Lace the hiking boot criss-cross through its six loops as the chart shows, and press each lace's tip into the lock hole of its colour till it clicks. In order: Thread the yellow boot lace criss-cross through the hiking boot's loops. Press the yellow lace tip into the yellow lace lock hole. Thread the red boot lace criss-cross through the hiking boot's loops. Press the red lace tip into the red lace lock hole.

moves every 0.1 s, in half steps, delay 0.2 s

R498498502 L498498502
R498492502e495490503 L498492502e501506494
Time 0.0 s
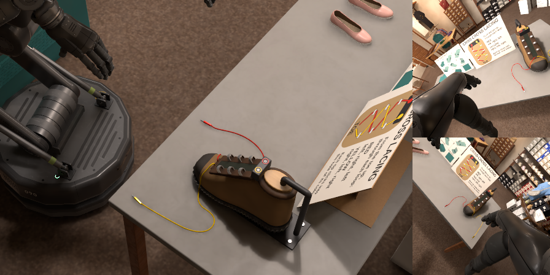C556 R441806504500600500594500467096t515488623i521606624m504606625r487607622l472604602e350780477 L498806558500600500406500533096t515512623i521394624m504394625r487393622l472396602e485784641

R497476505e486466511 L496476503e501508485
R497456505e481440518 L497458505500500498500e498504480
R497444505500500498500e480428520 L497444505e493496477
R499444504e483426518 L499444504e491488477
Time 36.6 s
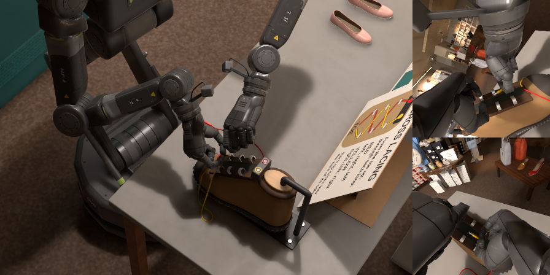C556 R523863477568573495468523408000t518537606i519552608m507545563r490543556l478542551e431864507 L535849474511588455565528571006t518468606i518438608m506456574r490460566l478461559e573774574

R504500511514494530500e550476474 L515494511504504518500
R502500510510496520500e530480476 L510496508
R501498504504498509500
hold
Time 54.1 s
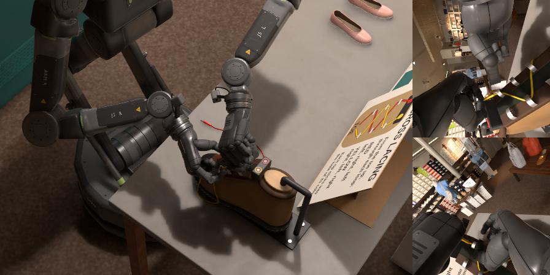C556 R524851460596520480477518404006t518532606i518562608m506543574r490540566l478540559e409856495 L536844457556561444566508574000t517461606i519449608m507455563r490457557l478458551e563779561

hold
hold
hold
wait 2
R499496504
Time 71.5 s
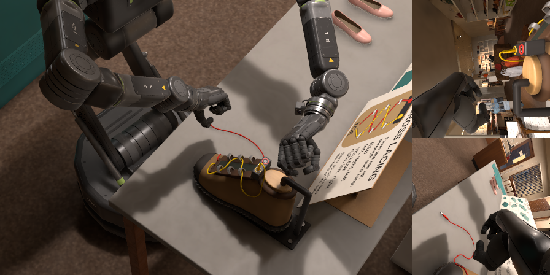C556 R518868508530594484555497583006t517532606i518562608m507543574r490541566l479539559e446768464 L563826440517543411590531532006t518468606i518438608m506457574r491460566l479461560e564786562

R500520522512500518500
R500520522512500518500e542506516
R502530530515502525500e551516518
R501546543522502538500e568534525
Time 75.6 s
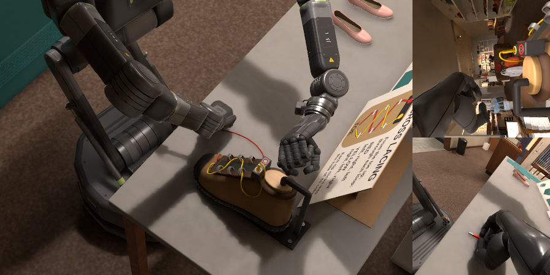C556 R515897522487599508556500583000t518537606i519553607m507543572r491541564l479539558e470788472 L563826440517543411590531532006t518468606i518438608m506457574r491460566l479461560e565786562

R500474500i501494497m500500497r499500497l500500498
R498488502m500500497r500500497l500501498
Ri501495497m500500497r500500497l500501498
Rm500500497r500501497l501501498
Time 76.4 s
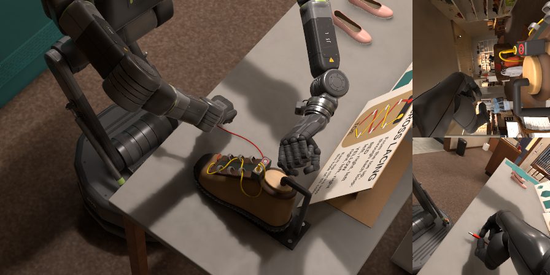C556 R515892522487599508556500583000t517537606i519553608m507544565r490541558l478541553e469784472 L563825440517543411590531532006t518468606i518438608m506457574r491460566l479461560e565786562

R502466491499518494500 L494496511507498503500
R503464483498536490500 L490494520511494506500
R503466473497554486500 L488492531518490507500
R502472469497564484500 L485492536520488508500e520460529
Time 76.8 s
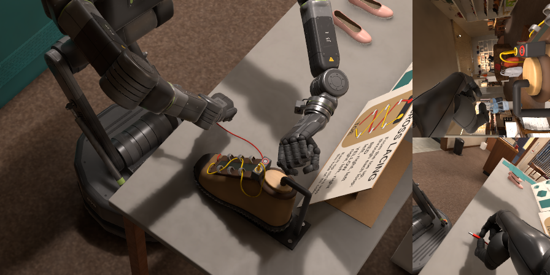C556 R516887521490599509562499578000t517537606i519553608m507545563r490542556l478542551e465779470 L563826441517546413589531534006t518468606i518438608m506457574r491460566l479461560e566783563

R503472465496568482500t501506497i501494496r500501499 L485490538522488510500e513456526
R505474466494568483500t501507497i502493496 L485492536522488510500
R505474466494568483500t501508496i502492495 L485492536522488510500
R504474469496566482500t501509495i502491494e440542476 L483494536522488510500
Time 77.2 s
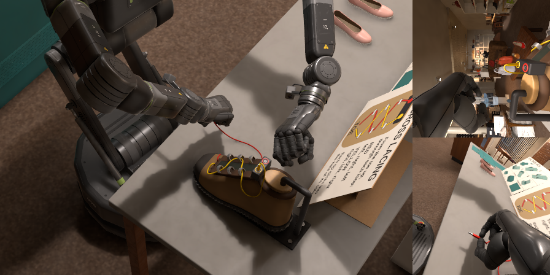C556 R517881514505600508589492545000t518537606i519553608m507545563r490543556l478542551e453778464 L560825448520558421584531545006t518468606i518438608m506457574r491460566l479461560e569774569

R503472467496566482500t501510494i499490493e432572477 L485492538524486509500
R503472467494568483500t501512494i500489493e433592481 L485494538524486509500
R503472465492568483500e453592491 L485492536522488510500e479442506
R501476467494568483500i502489492e486576501 L485494538522488510500e478448502
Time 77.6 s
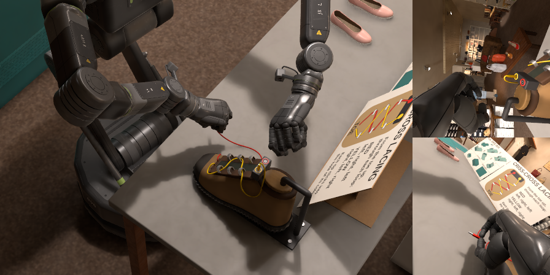C556 R519876507518598500598482501000t517538606i519552608m507545563r490543556l478542551e441789460 L557824455523571433577529557006t518468606i518438608m506457574r491460566l479461560e566762571

R506476468494568483500 L487494537522488510500e472448502
R507476472498566482500 L487496535520490510500e472452502
R503480475503562483500 L484504532518492509500e482470502
R498488480513556483500 L481514526511496506500e497490505
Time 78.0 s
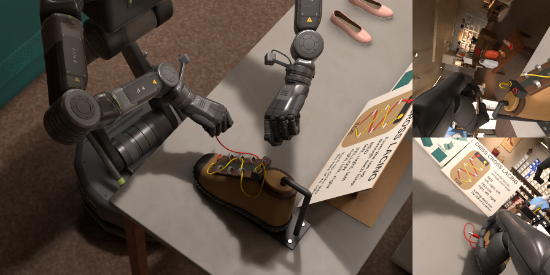C556 R520871500526596487586471458000t517538606i519553609m507545563r490543556l478542551e440802461 L555824463522582447570524567006t518468606i518438608m506457574r491460566l479461560e562752572

R497494484521552481500 L478522523507498505500e510506508
R493498487527548480500t502509495i502490493 L475528519503500505500e516516507
R493500487529546480500t501505497i501493495m500501499 L477530519501502504500
R491502487531546479500t501504498i501494496 L477530519501502504500
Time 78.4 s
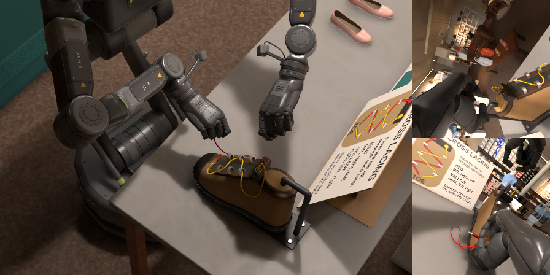C556 R519869496531594486560469426000t517538606i519553609m507545563r490543556l478542551e441810463 L551828468520586454567522571006t518468606i518438608m506457574r491460566l479461560e563752573

R491500487531546479500 L477530519501502504500
R491500487529546482500 L475532517501502504500
R491500487529546482500e489526506 L473534520501504504500
R492500489529546480500e489524506 L470540522501504506500
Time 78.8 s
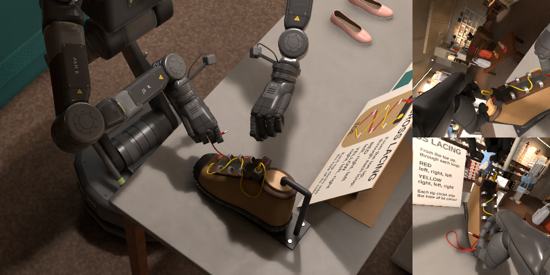C556 R518870493541591494530481407000t517537606i519552608m507546562r490543556l478542551e437817464 L546834471517587454567524570006t518468606i518438608m506457574r491460566l479461560e567757574

R492500489529546480500e487524507 L468544525501502506500
R492500489531546481500e486528509 L467546527501502506500
R492500489531546481500e486526509 L464546526501504506500
R492500489531546479500 L464546526501504506500
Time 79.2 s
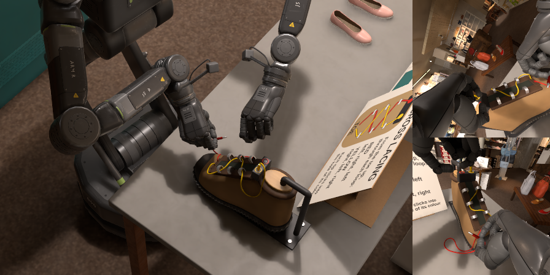C556 R517870491552586498497499400000t518537606i519552608m507546562r490543556l478542551e435822466 L540843475513588455568526569006t518468606i518438608m506457574r491460566l479461560e571766576

R492500489529546480500e481538516 L464546526501502506500
R496502489525540483500e478550523 L470542524501502506500
R503504487522532485500i501494496e481550526 L475532519501502506500
R510508488514520491500t501507497i502493495e488540523 L484520511
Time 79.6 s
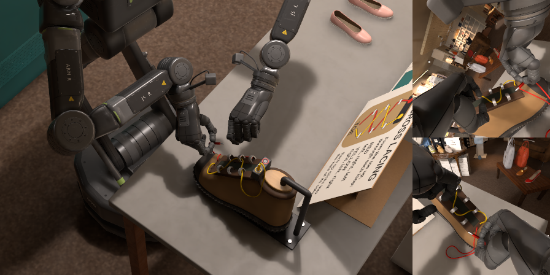C556 R516870488562578497468522408000t518537606i519552608m507546562r490543556l478542551e431829469 L533852480509589455568528568006t518468606i518438608m506457574r491460566l479461560e575776577

R512508489t501507496e497526517
R509506492e500516510 L497502505
R505502497t501505497i499495496
hold
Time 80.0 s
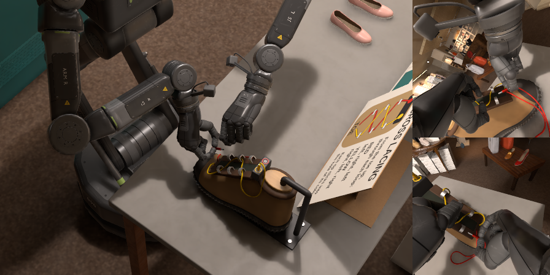C556 R518872485565576496458531415000t518538606i522552608m507546562r490543556l478542551e430835472 L530856481507589456568529567006t518468606i518438608m506457574r491460566l479461560e576780577

hold
R498498502t501505498
hold
hold
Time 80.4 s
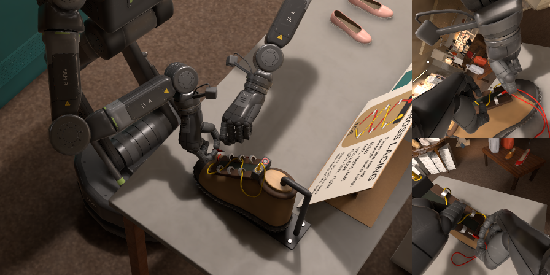C556 R518872485565575496459531415000t518537606i520552608m507546562r490543556l478542551e430836473 L530856482507589456568529568006t518468606i518438608m506457574r491460566l479461560e576780577

L500498500
hold
hold
hold
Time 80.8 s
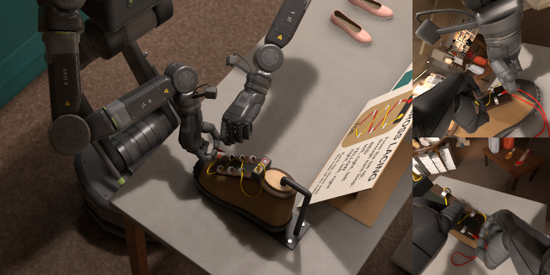C556 R518872485565576496459531414000t518537606i520552608m507546562r490543556l478542551e430836473 L530856481507589456568529568006t518468606i518438608m506457574r491460566l479461560e575780577

R504502499500510512500
R507506496501518524500
R512506498499516523500t501506497
R510502498495510513500t501505497i500495497
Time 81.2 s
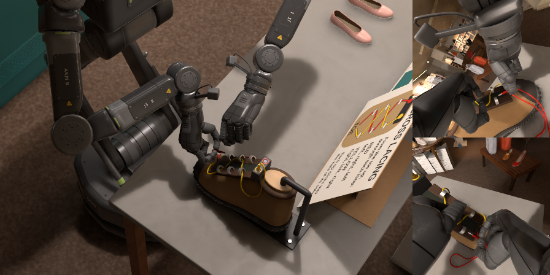C556 R518873484559580493451528417000t518537606i520552608m507546562r490543556l478542551e435836474 L530856481507589456568529568006t518468606i518438608m506457574r491460566l479461560e575780577

R507498496491506506500 L498500500500500498500
R509494494488506502500 L496502499497500496500
R511494494488504500500 L495506497497500495500
R513492493487504498500 L495508495496500493500
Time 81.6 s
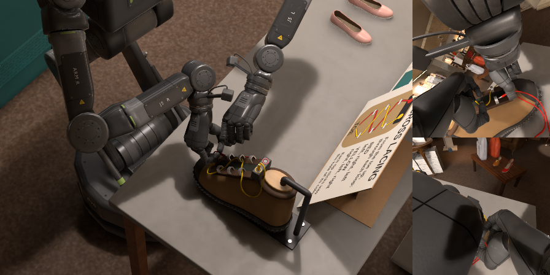C556 R520874483553583485445521419000t518537606i519552608m507546562r490543556l478542551e441837475 L530857481508589455568528567006t518468606i518438608m506457574r491460566l479461560e575780577

R514492491484504491500 L489518488494498483500
R514492491482502481500 L484528481491496475500
R509494494483500475500e480522512 L486530480491496475500
R505494495483498475500e471532518 L495526487492498479500
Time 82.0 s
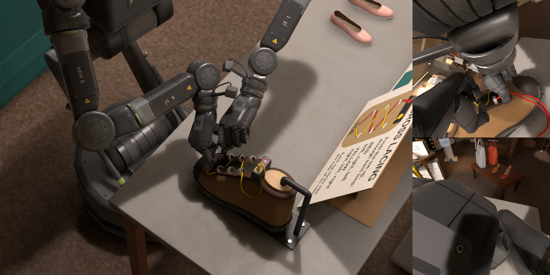C556 R523872481557578475444515418000t518537606i519552608m507546562r490543556l478542551e443837476 L529860478517586452570523567006t518468606i518438608m506457574r491460566l479461560e574785574

R502496498483498475500t500506497i501494497e469536521 L500524492492498483500
R504498499485498477500i501495497e471532520 L503524493493498485500
R502498502491500486500 L501514496
hold
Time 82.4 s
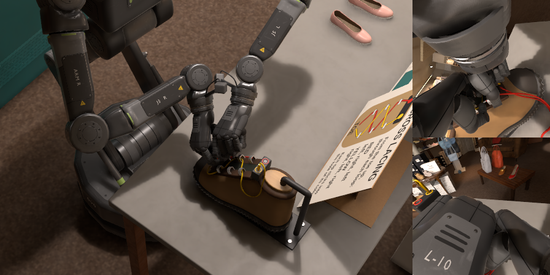C556 R525871479570564469448515416000t518537606i519552608m507546562r490543556l478542551e438843480 L529866476528581448572518567006t518468606i518438608m506457574r491460566l479461560e573792572

R500496500498500498500
hold
R498498502
Lt500495500i500505500
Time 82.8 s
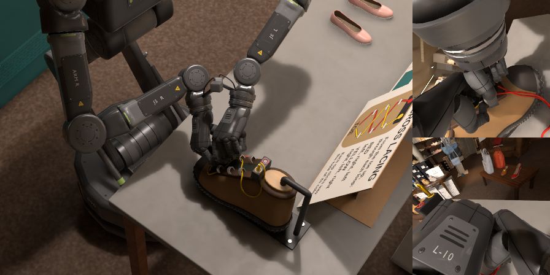C556 R525871479571562467448515416000t518537606i520553608m507546562r490543556l478542551e437844480 L529866475530580448572517567006t518468606i518438608m506457574r491460566l479461560e573793572

hold
Li500505500
L500498502i501505500
Lt500499500i501505500
Lt500498500i501505500
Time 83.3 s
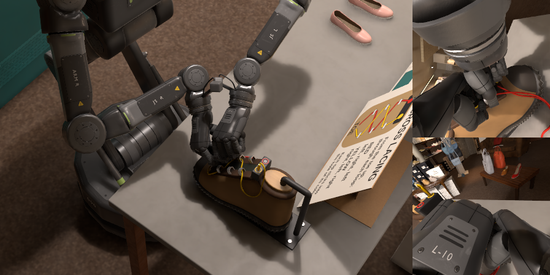C556 R525871479571562467448515416000t518537606i520553608m507546562r490543556l478542551e437844480 L529866475530580448572517567000t518464606i518443608m506457574r491460566l479461560e573793572

Lt500502500i500501500
Lt500498498i500503498m500500499r500500499l500500499
Lt500496498i500505497m500500497r500500497l501500498
Ll501500497
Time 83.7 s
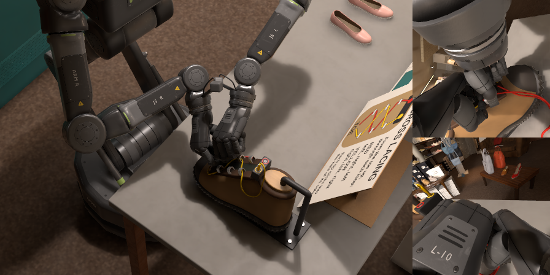C556 R525871479571562467448515416000t517537606i520553608m507546562r490543556l478542551e437844480 L529866475529580448572517567000t518464606i519447608m506457574r491460566l479461559e573793572

Rt500503499i500497498 Li501504498m500500497r500500497
Rt500500499i500499500 Lt501495498i501505497m500500497r499500497l500500497
Rt500499500i500501500 Lm500500497
Rt500498500i500502500 Lm500500497r500500497l500499498
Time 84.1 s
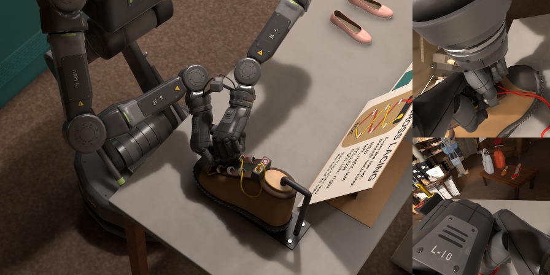C556 R525871479571562467448515416000t517537606i519553608m507546562r490543556l478542551e437844480 L529866475530580448572517567000t517463606i519448608m506457571r491460562l479461556e573793572

Rt500498500i500503500 Lt501494497i501505497m500500497l501499498
Rt500497500i500503500 Lm500500497r500499497l501499498
Rt500495501i499507500m500499504r500499504l501498502
Rt500497500m500499506l500499503 Lm500499497l500499498
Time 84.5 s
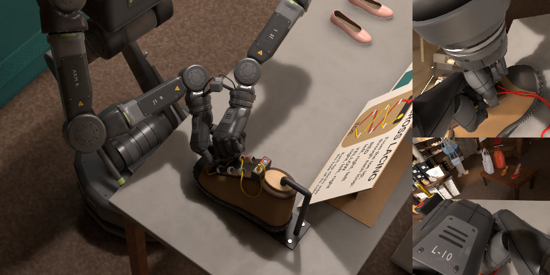C556 R525871479571562467448515416000t517535606i519555608m507546562r490543556l478542551e437844480 L529866475530580448572517567000t518463606i519448608m506457567r490460559l479460553e573793572

Rt500499500m500500506r500498506l501498505
Rm499500506r500499504l500499504 Lr500499499l499499499
R496494503497500496500m499499505r500500504e491510506 L502492502494498493500
R489490506491500487500m500499504r500500502l500500502e477520515 L506484499489494484500
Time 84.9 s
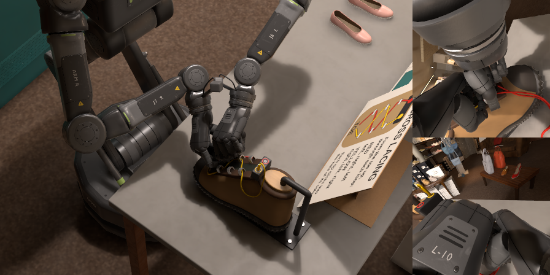C556 R525871479571562467448515416006t517532606i518561608m507545568r490541561l479540555e437844480 L529866475529580448572517567000t518463606i519448608m506456563r490459557l479459551e573793572

R482486510486500480500m500500502r500500502e464528522 L506476499482490473500m500499499r499499499
R478482511481500475500m500500502r500500502l500500502e458530525 L504472497480488463500
R477482507479496469500e444530524 L500474500481488465500i501506497r500499499
R473482499483488465500r500499501e421522522 L498474500484492473500
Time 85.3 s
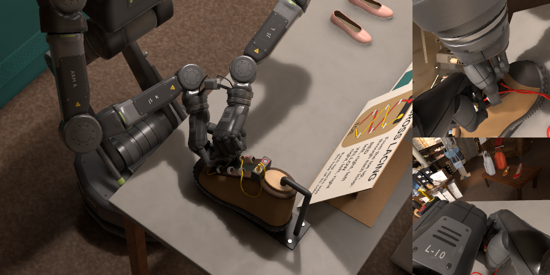C556 R523869480577553464450514415006t517532606i518562608m506544573r490541564l478540558e431849484 L531863475542571443571514569000t518463606i519448608m506455563r490458556l478458551e572795571

R474482493487480466500l501499501e407506513 L496478501493496485500i501505497r500499500e497502495
R479486486492474471500e406498509 L494480499500500500500e500490498
R485492485497472476500e408500519 L492484500506502511500e502484500
R486494482500472478500e410508537 L491482498509502514500
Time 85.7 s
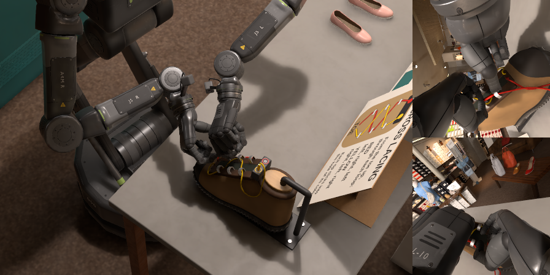C556 R519865479589531467461515409006t517532606i518562608m506544574r490540566l479539559e415851487 L531858474555559440569508572000t518463606i519449608m506455562r490457556l478458551e571795570

R489494488498478482500e428508537 L494484499507502513500
R493496493e462504522 L496492501504502507500
Re487502509
R500498502500500500500
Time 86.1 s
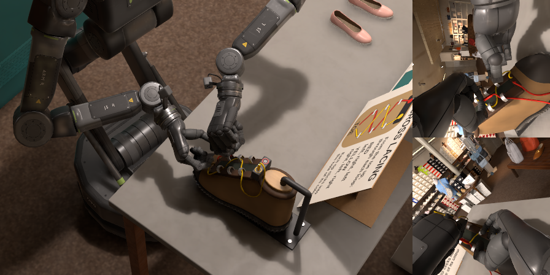C556 R517864477597518483479518404006t517532606i518562608m506544574r490540566l479539560e401852493 L529856473549566442569511571000t518463606i519449608m506455562r490457556l478458551e572792570

hold
R500498502
hold
hold
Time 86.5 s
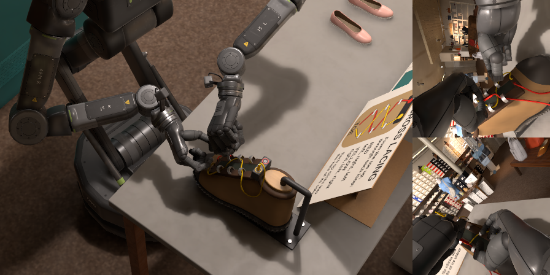C556 R517864477597518483480518404006t517532606i518562608m506544574r490540566l479539560e401852493 L529856473548566442570511571000t518463606i519449608m506455562r490457556l478458551e571792570

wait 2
R513490503506506509500e524516509
R526482505514512520500e551530520
R533476510518514527500e573538528
R533478510517512525500e577536529
